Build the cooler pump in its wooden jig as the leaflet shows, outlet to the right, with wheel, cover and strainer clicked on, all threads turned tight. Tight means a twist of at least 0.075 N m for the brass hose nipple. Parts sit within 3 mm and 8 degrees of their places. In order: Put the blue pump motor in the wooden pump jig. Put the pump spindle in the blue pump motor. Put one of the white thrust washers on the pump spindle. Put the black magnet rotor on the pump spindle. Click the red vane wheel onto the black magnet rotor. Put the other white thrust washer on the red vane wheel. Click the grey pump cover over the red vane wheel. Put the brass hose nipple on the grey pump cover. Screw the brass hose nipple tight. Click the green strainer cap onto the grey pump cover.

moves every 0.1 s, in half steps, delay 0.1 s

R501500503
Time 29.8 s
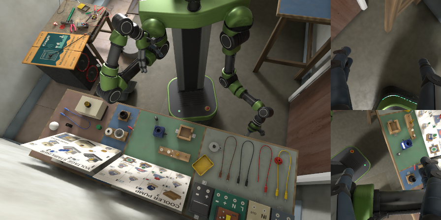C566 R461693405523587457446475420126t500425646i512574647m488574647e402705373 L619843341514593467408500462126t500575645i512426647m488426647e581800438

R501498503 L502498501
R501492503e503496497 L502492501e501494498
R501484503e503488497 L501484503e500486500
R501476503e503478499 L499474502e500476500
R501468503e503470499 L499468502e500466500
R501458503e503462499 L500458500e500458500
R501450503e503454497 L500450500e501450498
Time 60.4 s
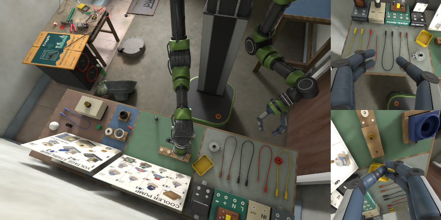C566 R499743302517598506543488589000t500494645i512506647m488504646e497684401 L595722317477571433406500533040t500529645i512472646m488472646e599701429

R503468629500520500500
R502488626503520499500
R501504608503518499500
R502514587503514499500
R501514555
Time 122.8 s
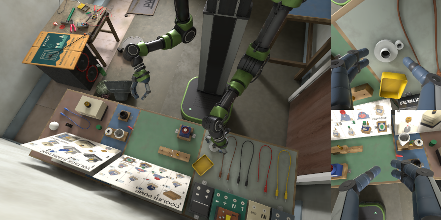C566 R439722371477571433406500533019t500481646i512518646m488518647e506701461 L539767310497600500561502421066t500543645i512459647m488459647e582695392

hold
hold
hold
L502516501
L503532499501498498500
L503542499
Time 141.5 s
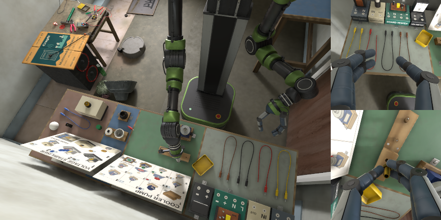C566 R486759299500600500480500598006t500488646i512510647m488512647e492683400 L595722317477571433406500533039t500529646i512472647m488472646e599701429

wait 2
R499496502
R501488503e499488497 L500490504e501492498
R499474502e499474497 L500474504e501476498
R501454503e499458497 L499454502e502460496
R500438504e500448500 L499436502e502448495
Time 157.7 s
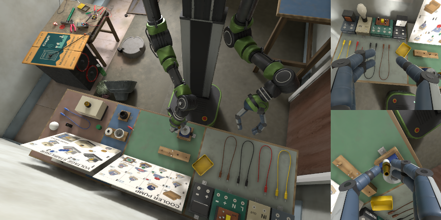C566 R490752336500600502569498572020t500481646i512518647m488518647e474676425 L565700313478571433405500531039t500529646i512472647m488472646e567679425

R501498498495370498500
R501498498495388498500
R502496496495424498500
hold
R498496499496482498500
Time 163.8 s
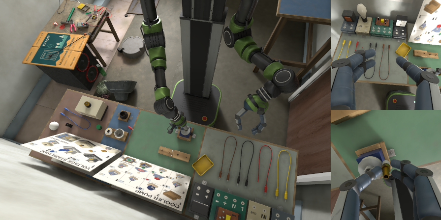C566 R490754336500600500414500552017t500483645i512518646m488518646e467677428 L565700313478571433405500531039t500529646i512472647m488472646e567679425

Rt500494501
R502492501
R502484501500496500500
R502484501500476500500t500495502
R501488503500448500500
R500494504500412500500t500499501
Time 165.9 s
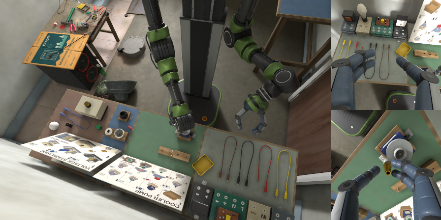C566 R490752336501600500561499421020t500480645i512518646m488518646e479664400 L565700313478571433405500531039t500529646i512472647m488472646e567679425

R496498500499350502500
R498498499499350502500
R498498499499350502500
R500498500497350501500
R500498500497350501500
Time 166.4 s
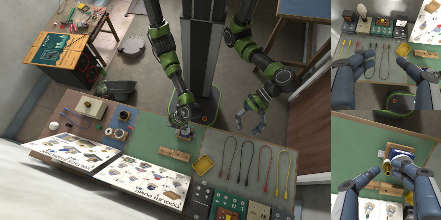C566 R489752336501600501600499508020t500480645i512518646m488518646e478671414 L565700313478571433405500531039t500529646i512472647m488472646e567679425

R500498500496350500500
R500498500496352500500
R500498500496354498500
R501498498496368498500
R501498498495386498500
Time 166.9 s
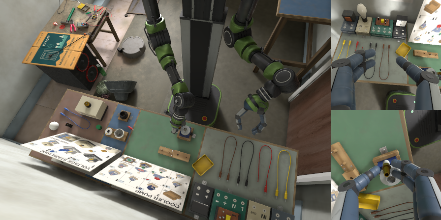C566 R490752336500600502547498588020t500480645i512518646m488518646e471677430 L565700313478571433405500531039t500529646i512472647m488472646e567679425

R502496496495422498500
R501498498495454498500
hold
hold
hold
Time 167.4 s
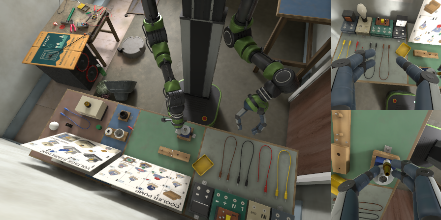C566 R490752335500600500496500600020t500480645i512518646m488518646e469678435 L565700313478571433405500531039t500529646i512472647m488472646e567679425

R499498502500500500500
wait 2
R501506503
R501514503
R501516503
hold
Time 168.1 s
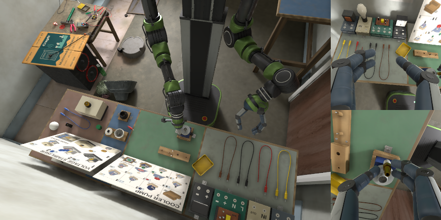C566 R490753335500600500495500600020t500480645i512518646m488518646e469678434 L565700313478571433405500531039t500529646i512472647m488472646e567679425

hold
R499502502
hold
Rt500504500i500496500m500495500
hold
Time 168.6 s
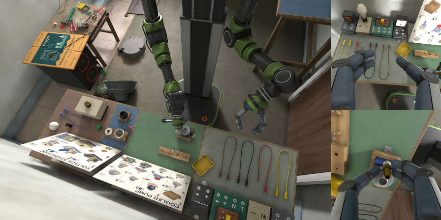C566 R490754335500600500495500600020t500480645i512518646m488518646e469678434 L565700313478571433405500531039t500529646i512472647m488472646e567679425

Rt500504500i500496500
Rt500505500i500496500m500499500
Ri500496500m500501500
Rt500504500i500496500
Rt500499500i500496500
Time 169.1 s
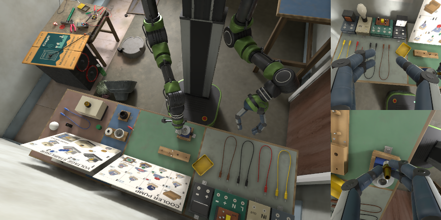C566 R490754335500600500495500600010t500486645i512513646m488515647e469678434 L565700313478571433405500531039t500529646i512472647m488472646e567679425

Rt500503499i500498499m500496499
Rt500510496i500494497m500491497
Rt500516492i500490495m500487495
R499498502500516500500t500513494i500492496m500490496
R499498502500540500500i500492497
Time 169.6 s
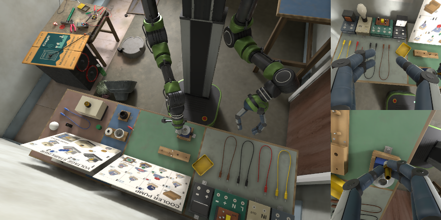C566 R490755335500600500495500600005t500489644i512510646m488513646e469678434 L565700313478571433405500531039t500529646i512472647m488472646e567679425

R498498504500574500500t500511496
R498498504500604500500
R498498504500626500500t500513494i500490496m500489496
R497498503499640502500t500515493i500489496m500488496
R497498503498648504500t500516492i500489495m500488495
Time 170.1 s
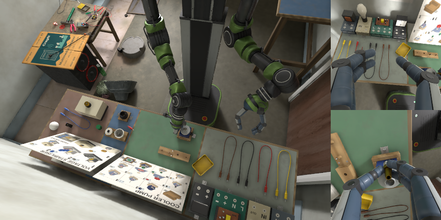C566 R490755335501600501549498587005t500489645i512510645m488513646e471677431 L565700313478571433405500531039t500529646i512472647m488472646e567679425

R497498503498650504500
R498496504498650504500m500488495
R500496504501650503500
R500496504501650503500
R499496506502652501500
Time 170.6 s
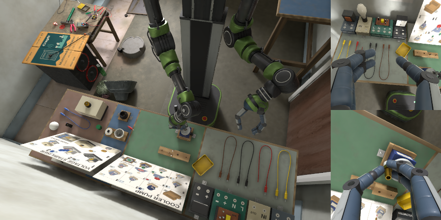C566 R490755336501600499600499506004t500489644i512509645m488512646e478672416 L565700313478571433405500531039t500529646i512472647m488472646e567679425

R499496506502652501500
R500496504504652502500
R500496504504650502500
R502496505504650500500
R502496505503650499500
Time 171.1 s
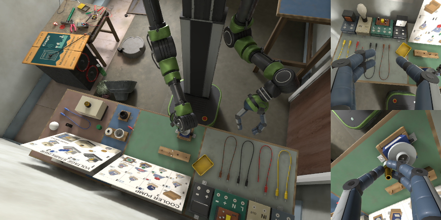C566 R490755336500600499559499419004t500489644i512509645m488512646e480663399 L565700313478571433405500531039t500529646i512472647m488472646e567679425

R502496505503650499500
R503496503501650498500
R503496503501652498500
R503496503502652496500
R501496503502652496500
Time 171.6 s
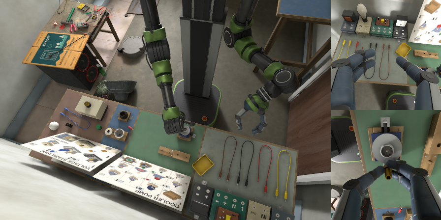C566 R490755336498600499454499411004t500489644i512509645m488512646e472664400 L565700313478571433405500531039t500529646i512472647m488472646e567679425

R502496501500652496500
R502496501499652497500
R502496501499652497500
R502496501499652497500
R502496501497642497500
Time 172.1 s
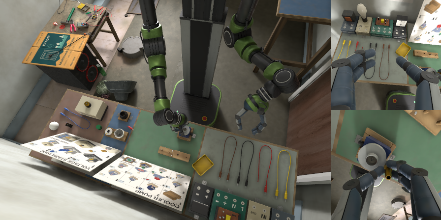C566 R491755336498600501402498481004t500489644i512509645m488512646e468671412 L565700313478571433405500531039t500529646i512472647m488472646e567679425

R500494500497626497500
R500494500497598497500t500509497i500494498m500493498
Rt500501500i500499500m500499500
R502496501496530498500t500499500i500501500m500501500
Rt500498500i500503500m500502500
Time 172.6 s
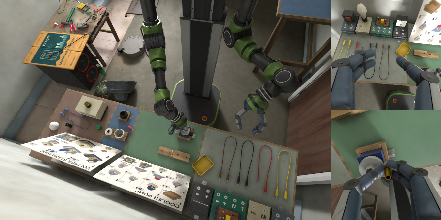C566 R491755335500600501413499549006t500488645i512510646m488513647e467676426 L565700313478571433405500531039t500529646i512472647m488472646e567679425

Rt500497499i500504499m500503499
Rt500496500i500504500m500503500
Rt500496500i500503500m500503500
Rt500497500i500502500m500501500
R499494502t500497500i500501500
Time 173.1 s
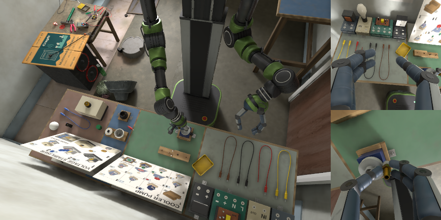C566 R491755335500600500414500551013t500485644i512515646m488517646e467677427 L565700313478571433405500531039t500529646i512472647m488472646e567679425

R499484502t500497500
R499480502500488500500
R501484503500464500500
R500492504500430500500t500499501i500502501
R500496504500396500500t500499501m500501500
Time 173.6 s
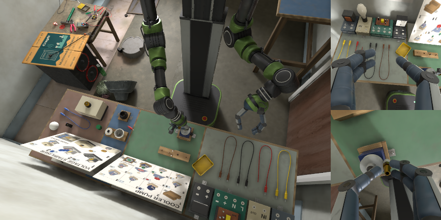C566 R491752336500600500410500543016t500482644i512515646m488517646e467677427 L565700313478571433405500531039t500529646i512472647m488472646e567679425

R500498504500372500500i500502501
R498496504501358498500
R500496504501354498500i500501500
R499496506503352499500i500501500
R499496506503350499500
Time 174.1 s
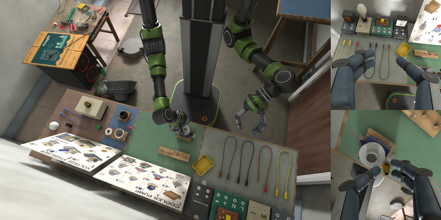C566 R491752336499600499409499459019t500481645i512517646m488518646e468672414 L565700313478571433405500531039t500529646i512472647m488472646e567679425

R498496505504350500500
R498496505504350500500
R498496505504350502500
R498496505502350501500
R496498505502350501500
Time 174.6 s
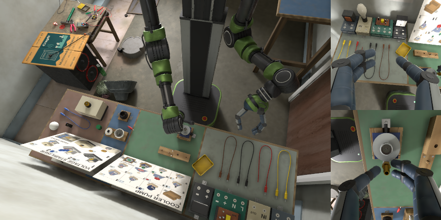C566 R490752336500600499485499401019t500481645i512518647m488518646e473664399 L565700313478571433405500531039t500529646i512472647m488472646e567679425

R496498505502350501500
R494498504501350503500
R495498502501350503500
R496498500499350502500
R498498499499350502500
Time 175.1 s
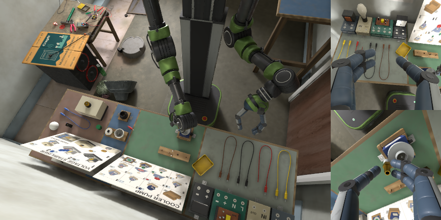C566 R490752336501600500575499434019t500481645i512518647m488518646e479664401 L565700313478571433405500531039t500529646i512472647m488472646e567679425

R497498501499350502500
R498498499499350502500
R498498499497350501500
R498498499497350501500
R500498500497350501500
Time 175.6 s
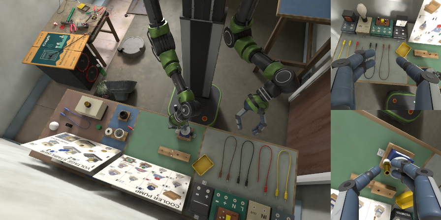C566 R490752335501600502596499528019t500481645i512518647m488518646e478672416 L565700313478571433405500531039t500529646i512472647m488472646e567679425

R500498500496350500500
R500498500496352498500
R501498498496360498500
R501498498495378498500
R502496496495404498500
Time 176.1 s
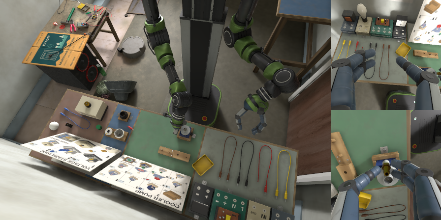C566 R490752336499600503530498595019t500481645i512518647m488518646e471677431 L565700313478571433405500531039t500529646i512472647m488472646e567679425

R501496498495440498500
R501498498496468498500
R500498500
hold
hold
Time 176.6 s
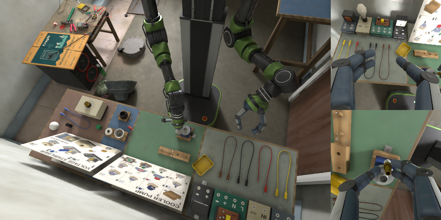C566 R490752335500600500496500600019t500481645i512518647m488518646e469678434 L565700313478571433405500531039t500529646i512472647m488472646e567679425

hold
R500506504
R500512504
R500514504
R501510503
R499506502
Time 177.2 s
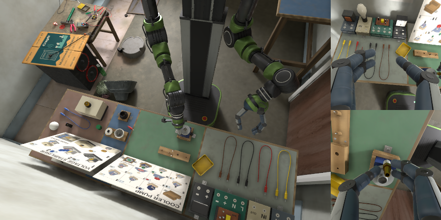C566 R490754335500600500495500600019t500481645i512518647m488518646e469678434 L565700313478571433405500531039t500529646i512472647m488472646e567679425

hold
hold
Rt500504500i500496500m500497500
Ri500495500m500496500
Rt500504500
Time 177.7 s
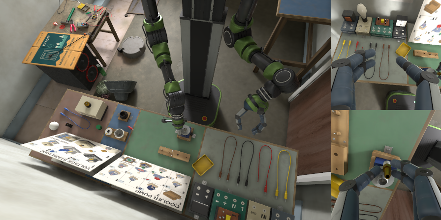C566 R490754335500600500495500600016t500483645i512516647m488517646e469678434 L565700313478571433405500531039t500529646i512472647m488472646e567679425

Rt500505500i500495500m500496500
Ri500495500m500496500
Rt500502500i500495500m500501500
Rt500499500i500494500m500501500
Ri500494500
Rt500501500i500495499
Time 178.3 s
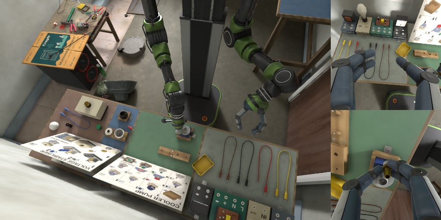C566 R490754335500600500495500600009t500486646i512510648m488515647e469678434 L565700313478571433405500531039t500529646i512472647m488472646e567679425

Rt500509497i500494497m500494498
Rt500515493i500490494m500490496
Rt500517492i500488494m500488495
R501498503500504500500t500512494i500490495m500491497
R501496503500526500500
R498496504500554500500
R498498504500588500500t500512495i500489496m500491497
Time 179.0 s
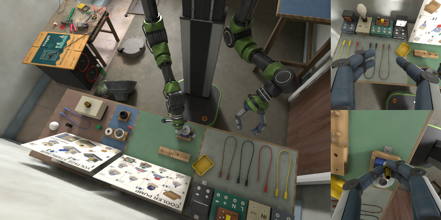C566 R490755335500600500498500600005t500489645i512509647m488513646e469678434 L565700313478571433405500531039t500529646i512472647m488472646e567679425

R497498503499614502500t500515494i500488495m500489496
R497498501497632501500t500517492i500486494m500488495
R497498501497642501500
R497498503497646503500m500488495
R498496504499646502500
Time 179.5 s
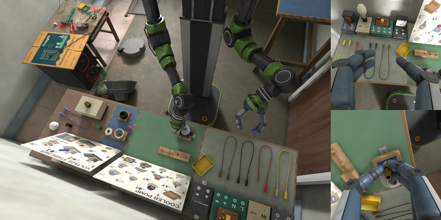C566 R490755336501600501564499577004t500489645i512508647m488512646e473676427 L565700313478571433405500531039t500529646i512472647m488472646e567679425

R498496504501646503500
R498496505501648503500
R499496506501648503500
R499496506502648501500
R499496506504648502500
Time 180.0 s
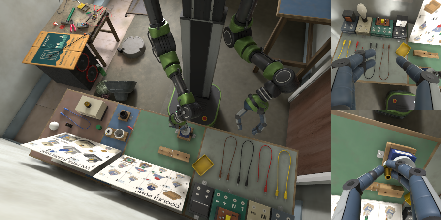C566 R490755336501600499599499489004t500489645i512508647m488512646e479670411 L565700313478571433405500531039t500529646i512472647m488472646e567679425

R499496506504646500500
R500496504504646500500
R502496505503646499500
R502496505503648499500
R501496507503648499500
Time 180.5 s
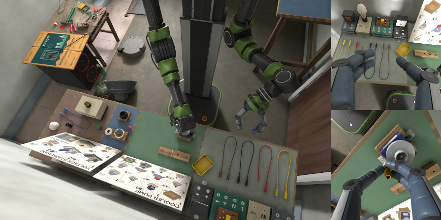C566 R490755336500600499547499412004t500489645i512508647m488512646e479662397 L565700313478571433405500531039t500529646i512472647m488472646e567679425

R502496505502648496500
R503496503502648496500
R504496502500648496500
R504496502502648496500
R502496501500648496500
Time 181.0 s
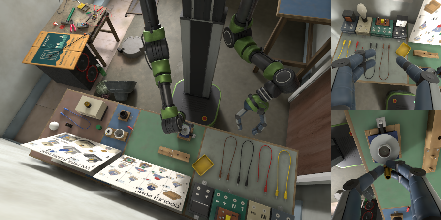C566 R491755336499600499452499412004t500489645i512508647m488512646e472665400 L565700313478571433405500531039t500529646i512472647m488472646e567679425

R502496501499648497500
R502496501499648497500
R502496501499648497500
R500496500497648497500
R500496500497646497500
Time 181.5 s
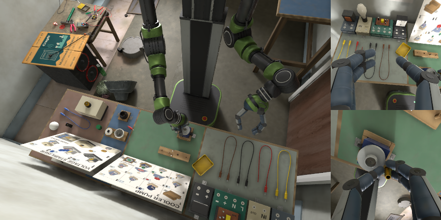C566 R491755336498600501400498491004t500489645i512508647m488512646e468673416 L565700313478571433405500531039t500529646i512472647m488472646e567679425

R499494502497632497500
R499494502496612498500
R499496502496578498500t500516493i500490495m500485494
Rt500512495i500498499m500485494
Rt500504499i500502501m500493498
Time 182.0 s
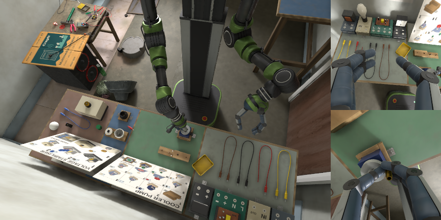C566 R491754335500600501426499567000t500490644i512499643m488516647e467677430 L565700313478571433405500531039t500529646i512472647m488472646e567679425

Rt500498501i500504502m500499500
Rt500497500i500505501m500501499
Rt500496499i500507501m500502499
Rt500495499i500508501m500502499
Rt500495500i500517503m500503499
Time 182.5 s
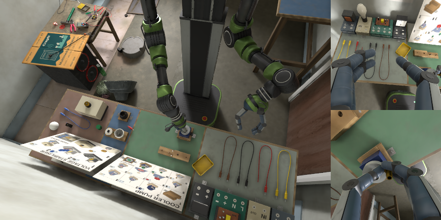C566 R491754335500600500432500573005t500487644i512501643m488519647e467677431 L565700313478571433405500531039t500529646i512472647m488472646e567679425

Rt500496501i500520504
R500498504i500522505m500502500
R500492504t500498501i500519504
R498482504t500498501i500506501m500498500
R499482502t500498501i500497500m500496500
